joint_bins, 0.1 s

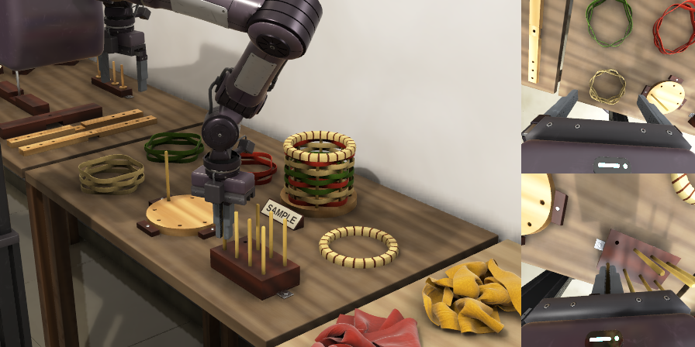R joints 71 57 -123 116 -47 -30 113, 283 -234 80, 0 0 -100, 46 -89 0, 6. L joints 100 67 -118 121 -71 -7 -23, 373 284 236, 0 0 -100, 26 -97 0, 110. Torso joints 901. Base. Camera -565 -1444 821, 56 73 -39, 79 -61 -1

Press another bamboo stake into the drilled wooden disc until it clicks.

138 133 131 140 115 131 138 1 128 128 128 128 128 128 128 255 127 128 128 128
